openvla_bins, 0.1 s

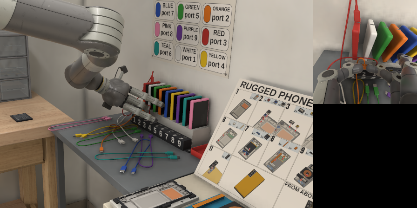R -53 13 1334, 72 42 55, 55 14 -83, 7, tips 0 -17 159, 30 98 175, 0 14 160, -30 95 176. Base. Camera 473, 4 -96 -29

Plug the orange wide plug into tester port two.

128 129 129 128 128 128 0 128 128 128 128 128 128 128 128 128 128 128 128 128 128 128
